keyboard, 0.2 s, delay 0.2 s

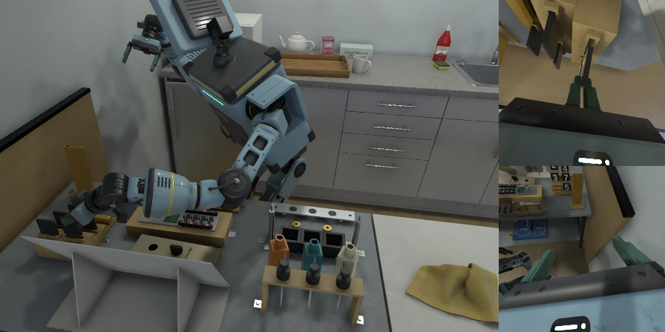R -465 472 1507, -27 64 -71, -96 -24 15, 110. L -503 680 765, -79 59 14, -17 0 -98, 7. Base. Camera 816, 0 55 84, 100 -1 0

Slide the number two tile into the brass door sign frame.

L> a12 r24 w38 l1 x7
